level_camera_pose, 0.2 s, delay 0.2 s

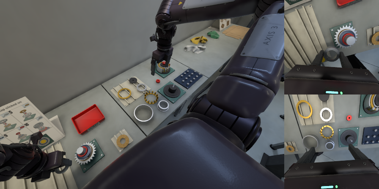R 107 392 500, 0 100 0, 75 0 66, 110. L -335 522 30, 0 100 0, 95 -1 32, 51. Base. Camera 674, 0 79 61, 100 0 0
R527598375500600500575500566110 L416631258500600500595499532051 B500500500

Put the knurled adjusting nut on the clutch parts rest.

L407643244500600500599500514041
